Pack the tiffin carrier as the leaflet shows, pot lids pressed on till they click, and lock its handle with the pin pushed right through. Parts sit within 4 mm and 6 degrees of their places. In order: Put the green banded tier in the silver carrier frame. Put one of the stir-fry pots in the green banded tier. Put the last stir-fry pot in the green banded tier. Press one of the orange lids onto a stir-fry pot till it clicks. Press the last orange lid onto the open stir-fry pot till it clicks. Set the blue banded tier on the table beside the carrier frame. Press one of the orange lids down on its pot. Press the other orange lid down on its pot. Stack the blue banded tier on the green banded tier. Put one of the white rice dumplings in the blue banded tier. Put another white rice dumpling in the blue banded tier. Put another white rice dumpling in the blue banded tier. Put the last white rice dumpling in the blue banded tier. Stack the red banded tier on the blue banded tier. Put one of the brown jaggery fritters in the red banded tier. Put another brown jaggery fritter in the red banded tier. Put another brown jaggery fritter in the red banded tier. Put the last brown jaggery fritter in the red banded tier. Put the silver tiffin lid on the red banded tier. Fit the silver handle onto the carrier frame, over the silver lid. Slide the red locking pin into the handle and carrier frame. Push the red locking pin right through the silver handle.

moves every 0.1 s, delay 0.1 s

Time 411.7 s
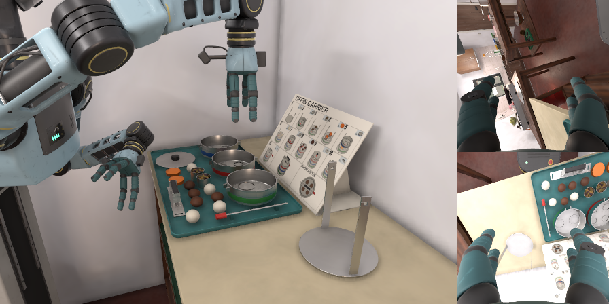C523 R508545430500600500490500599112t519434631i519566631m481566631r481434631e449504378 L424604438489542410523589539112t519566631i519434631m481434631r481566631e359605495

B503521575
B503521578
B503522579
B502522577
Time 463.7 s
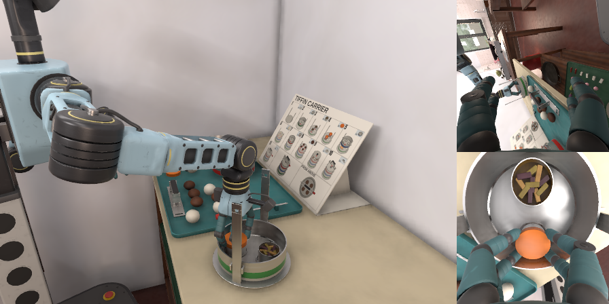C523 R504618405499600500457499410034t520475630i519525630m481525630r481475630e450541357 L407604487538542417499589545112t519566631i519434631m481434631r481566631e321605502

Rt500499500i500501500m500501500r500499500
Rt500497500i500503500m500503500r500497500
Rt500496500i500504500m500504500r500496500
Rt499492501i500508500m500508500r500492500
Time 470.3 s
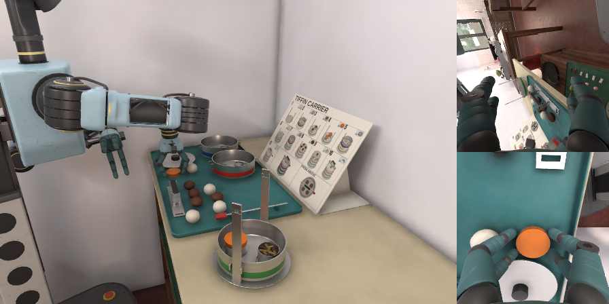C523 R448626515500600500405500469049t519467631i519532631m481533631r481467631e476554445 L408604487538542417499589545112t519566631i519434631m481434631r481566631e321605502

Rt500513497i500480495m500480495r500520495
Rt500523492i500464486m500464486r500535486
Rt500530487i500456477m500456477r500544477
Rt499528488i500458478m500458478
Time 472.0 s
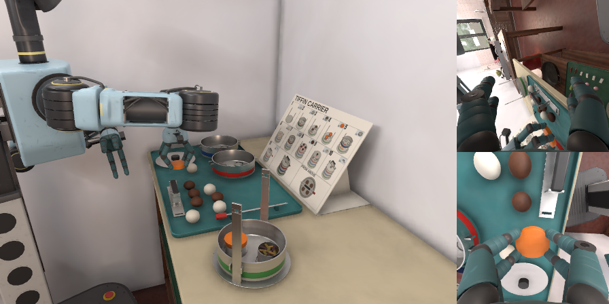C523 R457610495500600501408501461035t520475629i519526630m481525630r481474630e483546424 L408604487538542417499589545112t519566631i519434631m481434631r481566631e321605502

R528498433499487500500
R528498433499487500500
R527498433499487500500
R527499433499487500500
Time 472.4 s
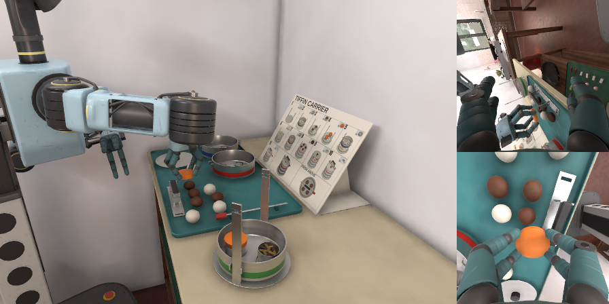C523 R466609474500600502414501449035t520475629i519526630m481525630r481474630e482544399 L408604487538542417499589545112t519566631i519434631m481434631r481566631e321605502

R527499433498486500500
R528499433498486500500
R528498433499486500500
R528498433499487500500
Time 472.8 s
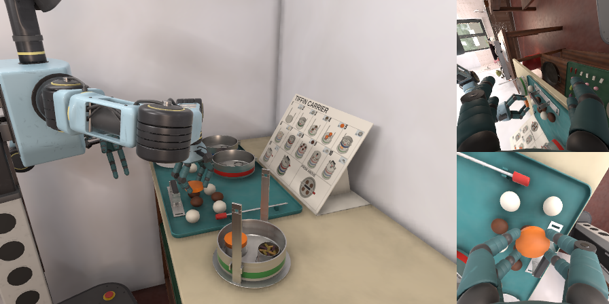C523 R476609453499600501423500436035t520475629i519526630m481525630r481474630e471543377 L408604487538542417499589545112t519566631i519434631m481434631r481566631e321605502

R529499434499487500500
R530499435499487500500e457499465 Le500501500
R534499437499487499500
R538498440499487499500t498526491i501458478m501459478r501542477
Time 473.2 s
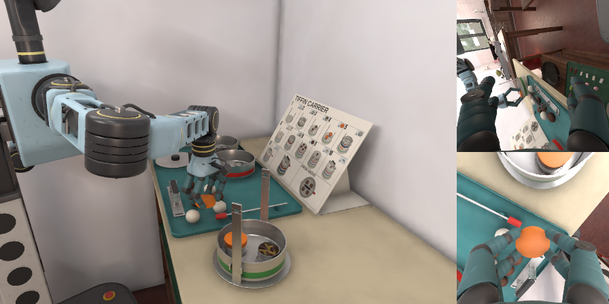C523 R486608431499600501434500425035t520475629i519526630m481525630r481474630e457541362 L408604487538542417499589545112t519566631i519434631m481434631r481566631e321605502

R542499443499487499500
R547499446499487500500
R550499451499487500500
R551499456499488499500
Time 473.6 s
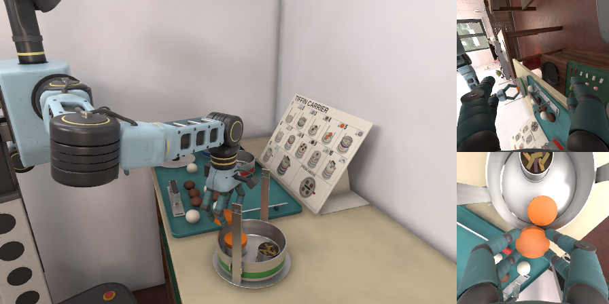C523 R499608413499600501445500416035t519475630i519525630m481525630r481474630e449541356 L408604487538542418499589545112t519566631i519434631m481434631r481566631e321605502

R548498464499491499500
R543499470499494499500
R535499478499496499500t499526490i501459478m501459478r501542478
R527499485i501459478m501459478r501542478
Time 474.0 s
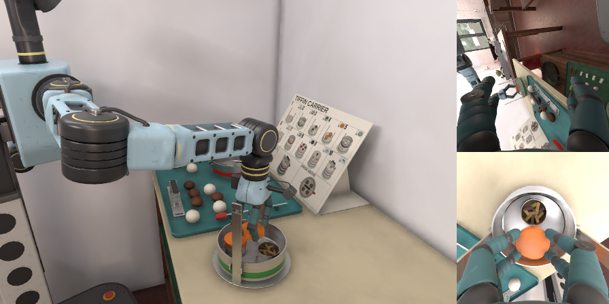C523 R515608400498600501455500411035t519475630i519525630m481525630r481474630e452541359 L408604487538542418499589545112t519566631i519434631m481434631r481566631e321605502

R517499491i501459478m501459478r501542478
Ri501459478m501459478r501542478
Ri501459478m501459478r501542478
Ri501459478m501459478r501542478
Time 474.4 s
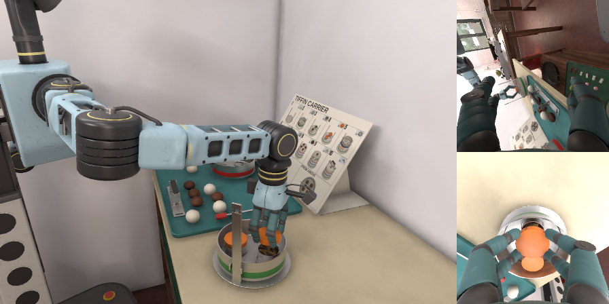C523 R522608396498600500457500410035t520475630i519525630m481525630r481474630e456541361 L408604487538542418499589545112t519566631i519434631m481434631r481566631e321605502

Ri501459478m501459478r501542478
Ri501459478m501459478r501542478
Ri501459478m501459478r501542478
Ri501459478m501459478r501542477
R498498501i501459478m501459478r501542477
Ri501459478m501459478r501542478
Ri502459478m502459478r502542478
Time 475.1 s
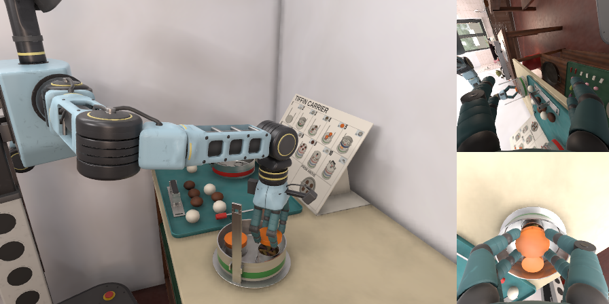C523 R523608396499600500457500410035t520475630i519525630m481525630r481474630e456541361 L408604487538542417499589545112t519566631i519434631m481434631r481566631e321605502

Ri502459478m502459478r502542478
Ri502459478m502459478r502542477
Ri502459478m502459478r502542477
Ri502459478m502459478r502542477
R499503500i502459478m502459478r502542477
R498510500i502459478m502459478r502542477
R498517500i502459478m502459478r502542477
R498520500500500499500i502459478m502459478r502542477
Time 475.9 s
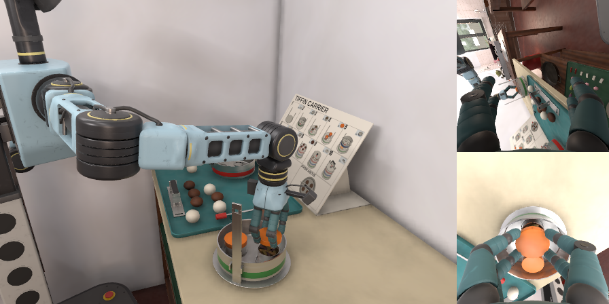C523 R522609396499600500457500410035t520475630i519525630m481525630r481474630e456541361 L408604487538542417499589545112t519566631i519434631m481434631r481566631e321605502

R499519500i502459478m502459478r502542477
R499516500i502459478m502459478r502542477
R499512500i502459478m502459478r502542477
R499509500i502459478m502459478r502542477
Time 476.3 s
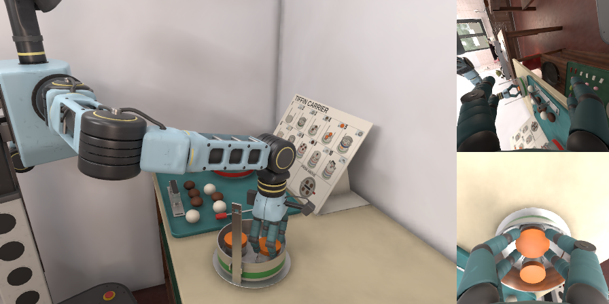C523 R522616396499600500457500410035t520475630i519525630m481525630r481474630e457541362 L408604487538542417499589545112t519566631i519434631m481434631r481566631e321605502

R498508500i502459478m502459478r502542477
R498508500i502459478m502459478r502542477
R499510500i502459477m502459478r502542477
R499511499i502459478m502459478r502542477
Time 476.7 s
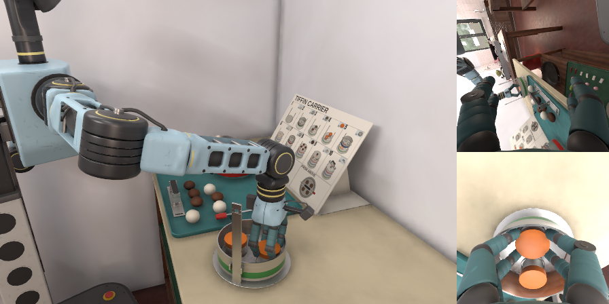C523 R522618396500600500457500410034t520475630i519525630m481525630r481474630e457541362 L408604487538542417499589545112t519566631i519434631m481434631r481566631e321605502

R499512499i502459478m502459478r502541478
Rt499527489
hold
hold
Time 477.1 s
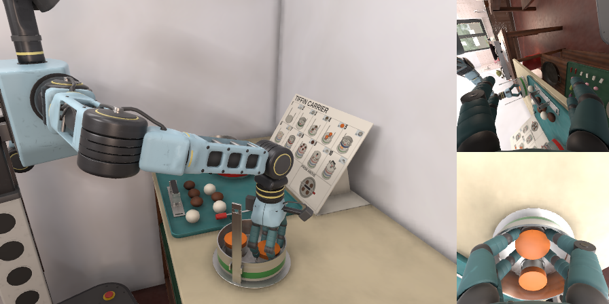C523 R522619396501600500457500410034t520475629i519525630m481525630r481474630e457541362 L407604487538542417500589545112t519566631i519434631m481434631r481566631e321605502

R500503499
R500497499t499520493i500467486m500468486r500533486
R500496499t500507498i500488497m500488497r500512497
Rt500499500i500501500m500501500r500499500
R499497500t500497500i500503500m500503500r500497500
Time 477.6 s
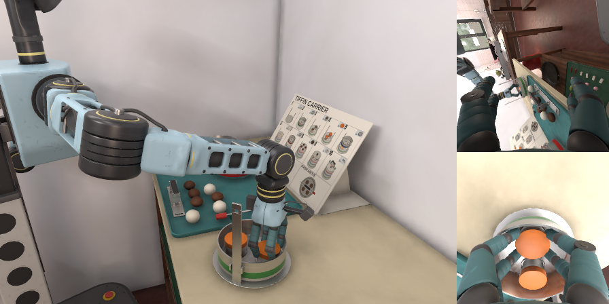C523 R522618396500600500457500410036t520474629i519526630m481526630r481473630e457541362 L408604487538542417499589545112t519566631i519434631m481434631r481566631e321605502

Rt500496500i500505500m500504500r500496500
Rt499492501i500508500m500508500r500493500
Rt499491501i500510500m500509500r500493500
Rt498491502i500510501m500506501
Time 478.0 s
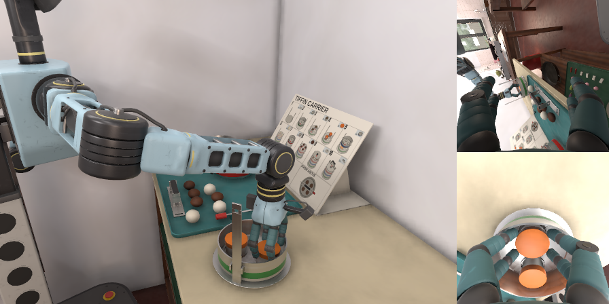C523 R522618396500600500457500410045t520469630i519530630m481532630r481468630e457541362 L408604487538542417499589545112t519566631i519434631m481434631r481566631e321605502

Rt498492501i500509501r500498501
Ri500508501
Rt499495500
Ri500507500m500499500
R499500500i500507500
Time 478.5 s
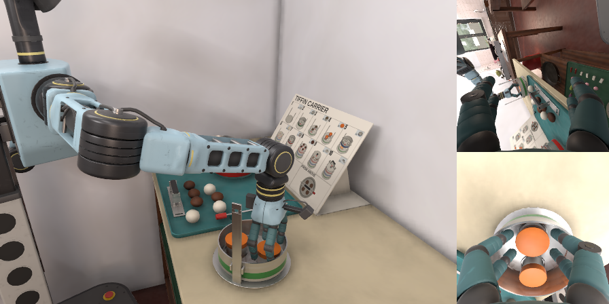C523 R522617396500600500457500410057t517462631i519535631m481536631r481464631e457541362 L408604487538542417499589545112t519566631i519434631m481434631r481566631e321605502

R498500500
R497500501t501497500i500507500
R497500501t501502500i500497500m500495499r500505499
R497498501t501510499i500485498m500486498r500514498
R496490501t501519497i500472494m500475494r500526494
R494480502t500501500i500501500m500504500r500496500
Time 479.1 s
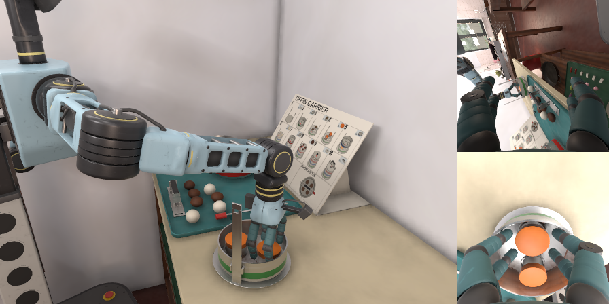C523 R521618396500600500457500410055t518464631i519534631m481532631r481468631e457541362 L408604487538542417499589545112t519566631i519434631m481434631r481566631e321605502

R488468506i500508501r500489501e489501492 Le499500500
R479462510t500504500i500494500m500496501r500505500
R464463517501501500500t500519496i500473492m500473492r500528492
R451469523t500530490i500456481m500455480r500545480
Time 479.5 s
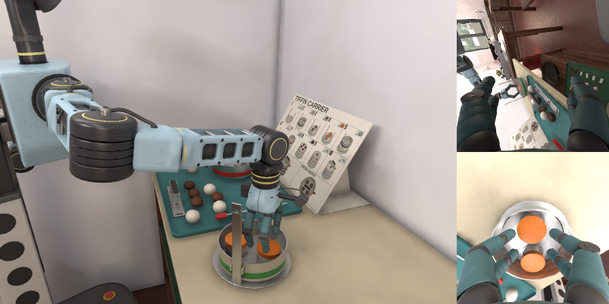C523 R518609398500600500457500410050t518467631i519533631m481531630r481468631e453541359 L408604487538542417499589545112t519566631i519434631m481434631r481566631e321605502

R440479528502500500500t500504501i500497501m500497501r500503501
R436488532503500499500t500498503i500508505r500490505e468502486
R436495537504500499500t500492506e474503489
R440499544505500499500m500508503r500493503e485504495
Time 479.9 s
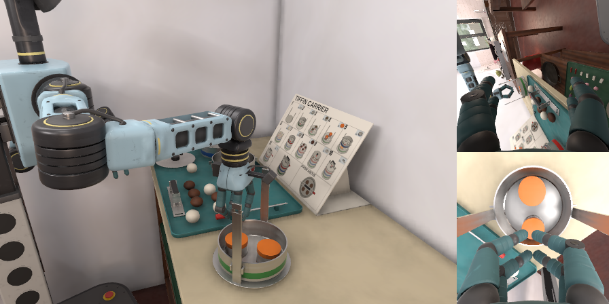C523 R502601406502600502456502410012t519483629i519511627m481511628r481488628e444541354 L408604487538542417499589545112t519566631i519434631m481434631r481566631e321605502

R448501552505500500500
R457502560505500500500
R468503567505500500500
R478503571505500499500
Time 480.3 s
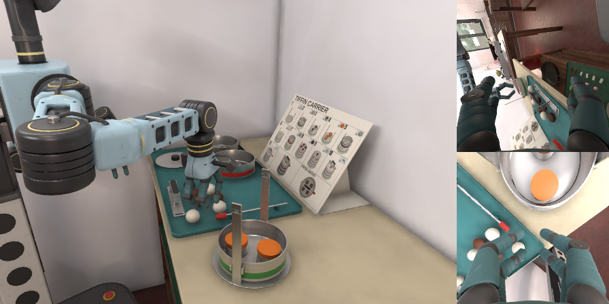C523 R484601421504600506456507410022t519481631i519519631m481519631r481482631e442541353 L408604486538542418499589545112t519566631i519434631m481434631r481566631e321605502

R487504574505500499500
R493504574505500499500
R497504575505500498500
R498504576505501498500
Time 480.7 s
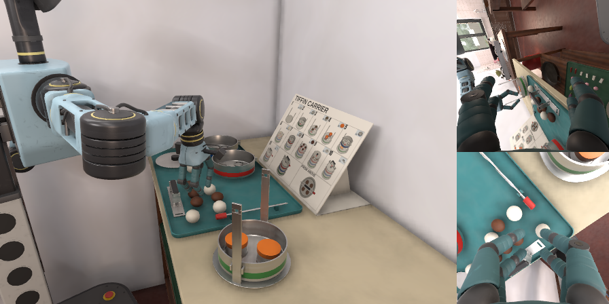C523 R479603444505599510456512411022t519481631i519519631m481519631r481482631e460541364 L408604487538542418499589545112t519566631i519434631m481434631r481566631e321605502

R499504576505501498500e547500564
R499504576505500498500e540498566
R500503575505500497500e532498567
R500503575505500497500
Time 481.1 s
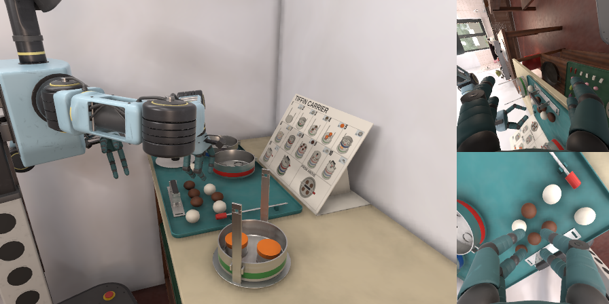C523 R479604468507599515456516412022t519481631i519519631m481519631r481482631e476541384 L408604487538542418499589545112t519566631i519434631m481434631r481566631e321605502

R499503575505500497500
R499504575505500498500
R499504575506500498500
R499504576506500497500
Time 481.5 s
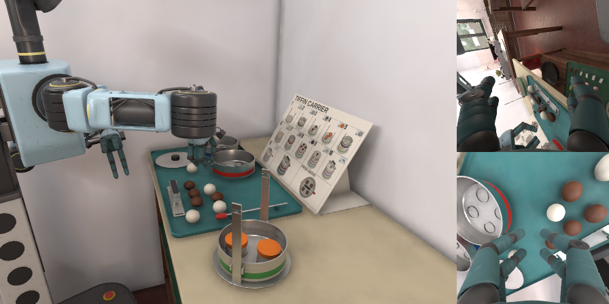C523 R480605489509598518456520412022t519481631i519519631m481519631r481482631e483542407 L408604487538542418499589545112t519566631i519434631m481434631r481566631e321605502

R499503575506501497500
R499504575505501497500
R500503574505500497500
R500504572505500497500
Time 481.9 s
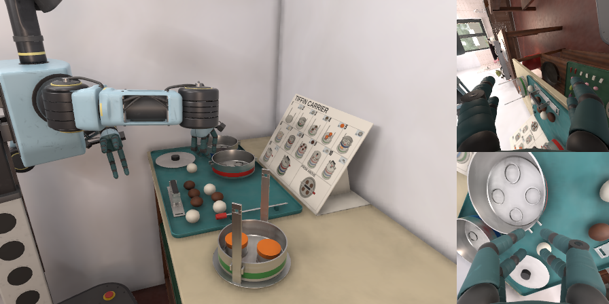C523 R480607517512597523456526414022t519481631i519519631m481519631r481482631e483544429 L408604487538542418499589545112t519566631i519434631m481434631r481566631e321605502

R500503565
R499502556
R499501544503500499500
R499501533
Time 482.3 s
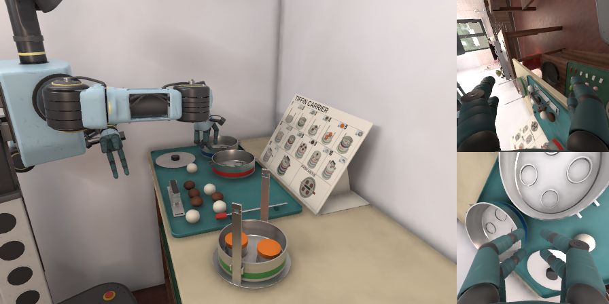C523 R481608539513596526457529415022t519481631i519519631m481519631r481482631e476546448 L408604487538542417499589545112t519566631i519434631m481434631r481566631e321605502

R499501520
hold
R499500503501500499500
hold
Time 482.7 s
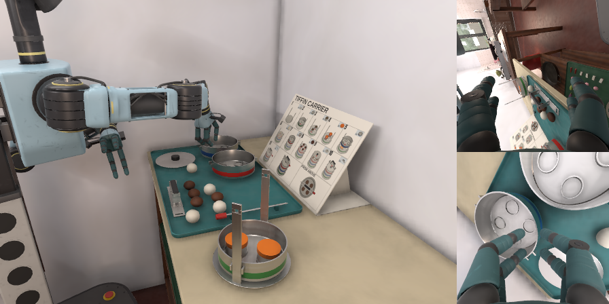C523 R480608547513595527457530415022t519481631i519519631m481519631r481482631e471547456 L408604487538542417499589545112t519566631i519434631m481434631r481566631e321605502

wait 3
R500500499
hold
R501500498
hold
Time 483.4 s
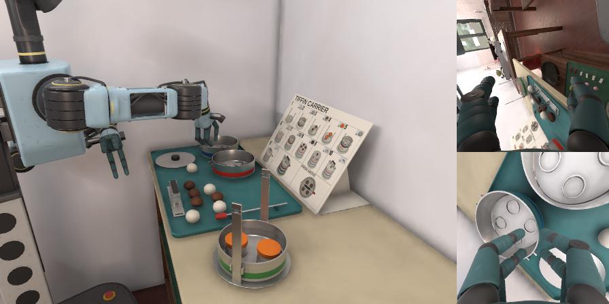C523 R481609548514595528457531415022t519481631i519519631m481519631r481482631e471547456 L408604487538542417499589545112t519566631i519434631m481434631r481566631e321605502

R500499499
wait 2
R500507499
R500515499
R500523499
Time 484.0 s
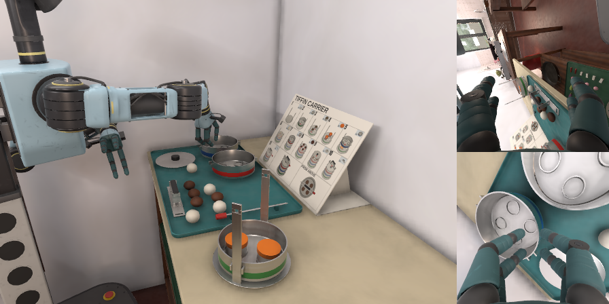C523 R481609547514595528457531415022t519481631i519519631m481519631r481482631e471548456 L408604487538542417499589545112t519566631i519434631m481434631r481566631e321605502

R500525499t500503499i500497500m500497500r500502500
R499524499t500508497i500490497m500490497r500510497
R499521499t500503499i500498500m500497500r500502500
R499516499t500509497i500487495m500487495r500514495
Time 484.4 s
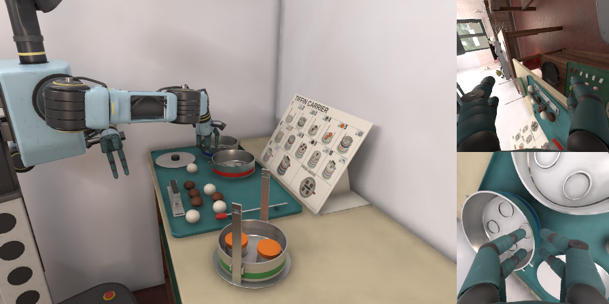C523 R481617547514595528457531415017t519483631i519516631m481517630r481484631e470551457 L408604487538542417499589545112t519566631i519434631m481434631r481566631e321605502

R499511499t500497501i500502501m500502501r500498501
R500506499t500498501i500503501r500497501
Rm500506503r500493503
Rt500498501m500504502
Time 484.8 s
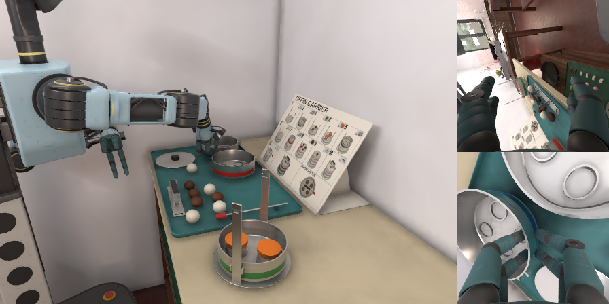C523 R481621547514595528457531415007t519487629i519510629m481511629r481489629e469553457 L408604487538542417499589545112t519566631i519434631m481434631r481566631e321605502

Rt500503501i500497501m500497501r500503501
Rr500505500
Rt500505500m500495500r500506500
Rt500505500i500495500m500495500r500506500
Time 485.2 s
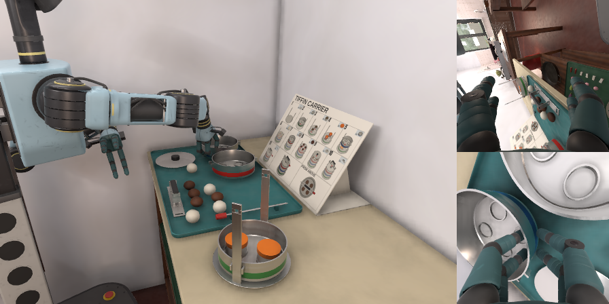C523 R481622547514595528457531415010t518487631i519513631m481512631r481488631e469554457 L408604487538542417499589545112t519566631i519434631m481434631r481566631e321605502

Rt500506500i500495500m500495500r500505500
Rt500505500i500495500m500495500r500506500
Rt500505500i500495500m500499500r500503500
Rt500510495i500484492m500484492r500517492
Rt500520488i500470480m500469480r500531479
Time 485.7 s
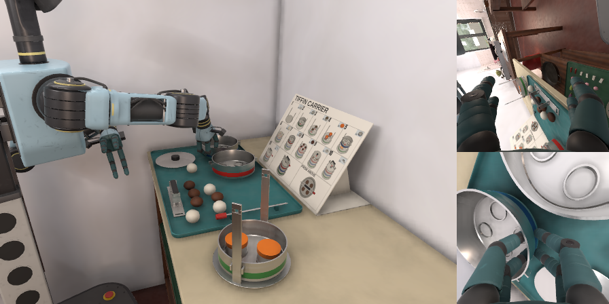C523 R481621547514595528457531415000t518492632i519509632m481509632r481492632e469554457 L408604487538542417499589545112t519566631i519434631m481434631r481566631e321605502

Rt500527480i500461467m500460467r500540466
hold
Rt500526482i500463470m500463469
Rm500463470
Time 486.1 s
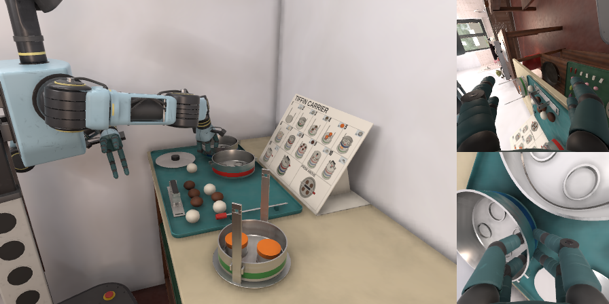C523 R481622547514595527457531415000t518494630i519506630m481506630r481494631e469554457 L408604487538542417499589545112t519566631i519434631m481434631r481566631e321605502

Ri500464471
hold
R499498499
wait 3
R500489499
R500479499
R500466498
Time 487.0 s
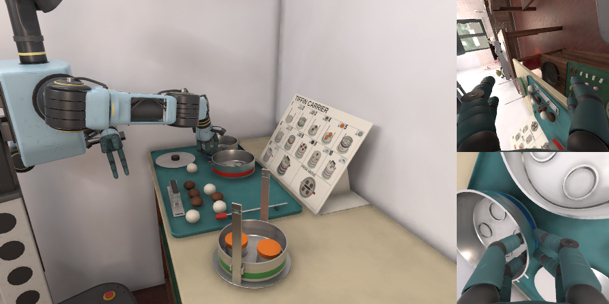C523 R481620547514595527457531415000t518494630i519506630m481506630r481494631e469553457 L408604487538542417499589545112t519566631i519434631m481434631r481566631e321605502

R500456495
R501446490
R503440482
R506440471500498500500e519470471
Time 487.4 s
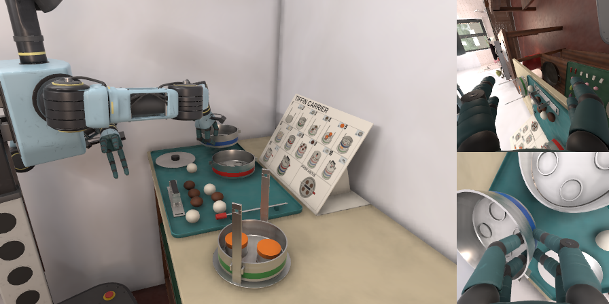C523 R481606546514595528457531415000t518494630i519506630m481506630r481494631e472547455 L408604487538542417499589545112t519566631i519434631m481434631r481566631e321605502

R508444461500496500500e521473460
R511454450500494500500e522478450 Le501501500
R513463442500492501500e520484443
R514474436500491501500 Le503505501
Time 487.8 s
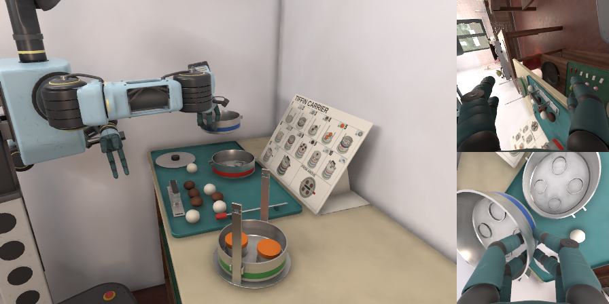C523 R484589533513595529461532413000t518494630i519506630m481506630r481494631e479538443 L408604487538542417499589545112t519566631i519434631m481434631r481566631e321604502

R515480433500490501500
R514484431500489500500
R515486431500489500500
R515487431500489500500
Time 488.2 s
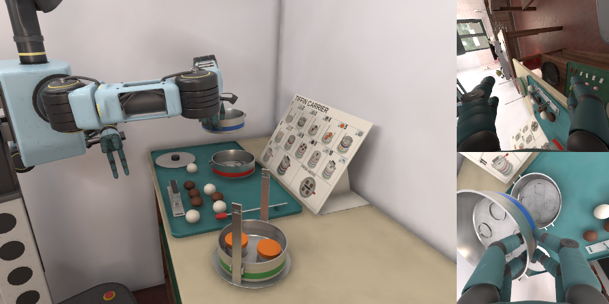C523 R489583512510595530471532410000t518494630i519506630m481506630r481494631e484536422 L408604487538542417499589545112t519566631i519434631m481434631r481566631e321605502

R515488431499489501500
R514488431499489501500
R514488431499490501500
R515488431500490500500
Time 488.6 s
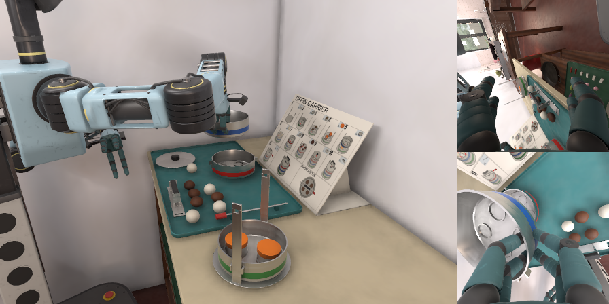C523 R495579490505595531482532407000t518494630i519506630m481506630r481494631e482536400 L408604487538542417499589545112t519566631i519434631m481434631r481566631e321605502

R515488431500489500500
R515488431500489500500t501526483m500464471r500539466
R515488431500489501500
R515488431500490501500
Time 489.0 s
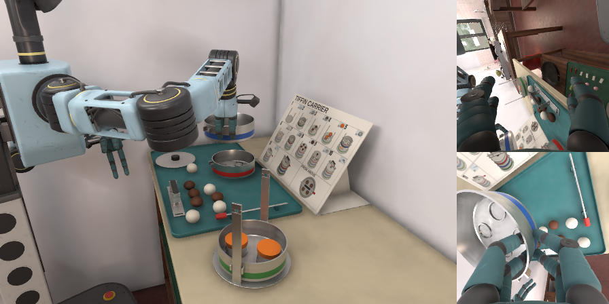C523 R500575467502595532493532405000t518494630i519506630m481506630r481494631e474538382 L408604487538542417499589545112t519566631i519434631m481434631r481566631e321605502

R514488431500490500500
R514488431499489500500
R514489431499489500500
R514490431500489501500
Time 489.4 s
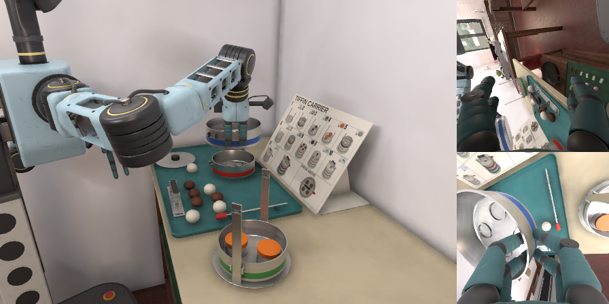C523 R505572445498595532504532405000t518494630i519506630m481506630r481494631e464538369 L408604487538542417499589545112t519566631i519434631m481434631r481566631e321605502

R515491431500490501500
R515493431500490500500
R514494431500489500500
R514496431500489500500
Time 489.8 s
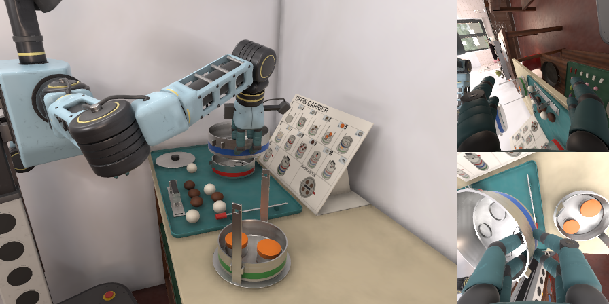C523 R510569423494595531515532406000t518494630i519506630m481506630r481494631e457539362 L408604487538542417499589545112t519566631i519434631m481434631r481566631e321605502

R514497431500490500500e491503493
R514498432499491500500e495503496
R514498434499492500500e498502498
R512499441499494500500r500539465e501500500
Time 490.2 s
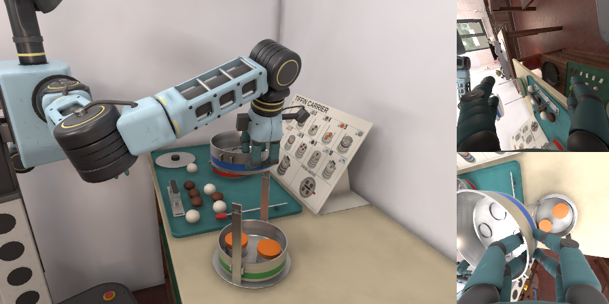C523 R516568401490595530525532409000t518494630i519506630m481506630r481494631e453539359 L408604487538542417499589545112t519566631i519434631m481434631r481566631e321605502

R510499449500495500500e503500502
R507500460
R505500470
R502500482
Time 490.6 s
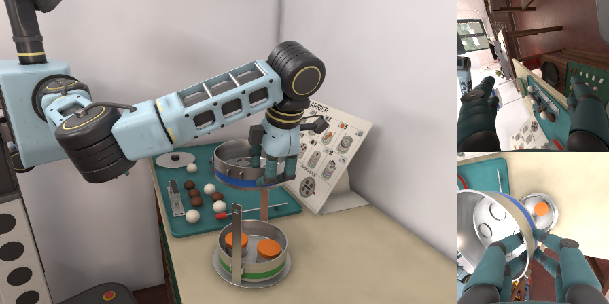C523 R519569385489595530530532410000t518494630i519506630m481506630r481494631e453540359 L408604487538542418499589545112t519566631i519434631m481434631r481566631e321605502

hold
hold
hold
hold
hold
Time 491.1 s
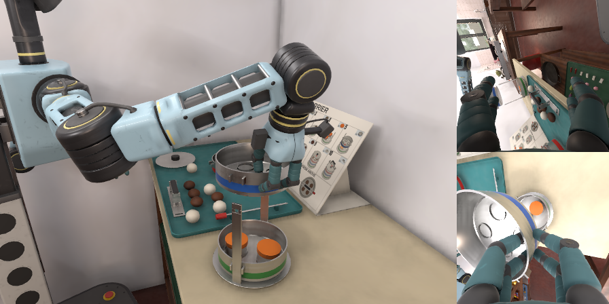C523 R520569381489595529530531410000t518494630i519506630m481506630r481494631e453540359 L408604487538542417499589545112t519566631i519434631m481434631r481566631e321605502

hold
R498499501
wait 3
R503493498
R510488494501502501500
R521487487501508501500i499465472m499464472r500539464
